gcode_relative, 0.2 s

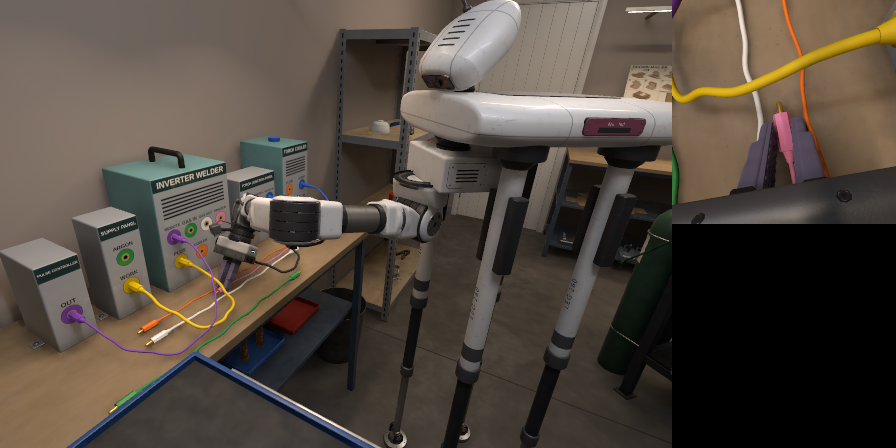R 730 -84 21, 37 44 -82, 76 -65 -1, 15. Base. Camera 610 783 558, -19 -90 -39, -98 19 3

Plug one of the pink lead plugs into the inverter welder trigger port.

G91 G1 X0.0 Y0.0 Z0.0 A0.0 B0.0 C0.0 S0.4
